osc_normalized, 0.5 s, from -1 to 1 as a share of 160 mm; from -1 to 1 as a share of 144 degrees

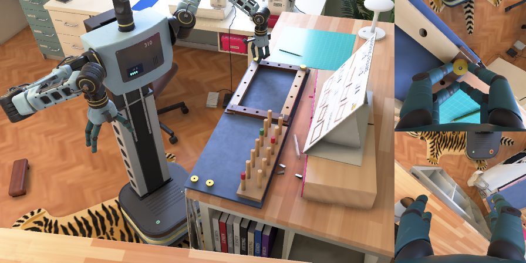R 401 -300 1218, 0 0 -100, 0 100 0, 112, tips 19 -66 131, 19 66 131, -19 66 131, -19 -66 131. L 157 606 968, 0 -1 -100, -95 32 0, 21, tips 19 19 130, 19 -19 131, -19 -6 126, -19 5 126. Base. Camera 1314 -574 2049, -61 40 -69, 62 78 -9

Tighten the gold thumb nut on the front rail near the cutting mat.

[0.000, 0.000, 0.000, 0.000, 0.000, 0.000, -1.00, 0.000, 0.000, 0.000, 0.000, 0.000, 0.000, 0.000, 0.000, 0.000, 0.000, 0.000, 0.000, 0.072, -0.082, -0.002, 0.000, -0.002, -0.389, 0.89, 0.000, 0.021, 0.010, 0.000, -0.022, 0.018, 0.000, -0.031, 0.025, 0.000, 0.026, 0.014, 0.000, 0.000, 0.000]
